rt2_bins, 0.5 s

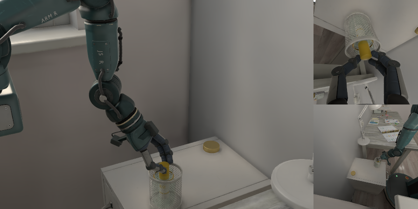R 446 -96 119, 49 -25 -83, 69 70 19, 16, tips 0 -16 122, 10 17 123, -10 12 122. Camera 122 -730 616, 39 81 -43, 90 -44 -1

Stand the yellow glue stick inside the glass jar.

0 128 128 124 128 128 128 254 128 128 128 128 127 128 128 128 128
